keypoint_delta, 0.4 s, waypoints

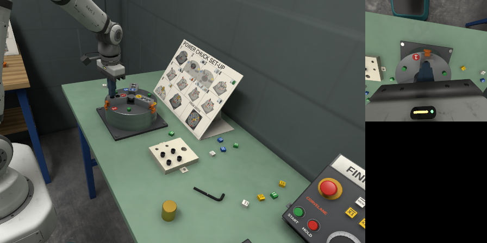R -212 472 811, 0 100 0, -72 0 70, 0. Base. Camera 1474, 7 58 81, 99 -12 0

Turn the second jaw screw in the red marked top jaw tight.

R499509500499501492504501507 B500500500
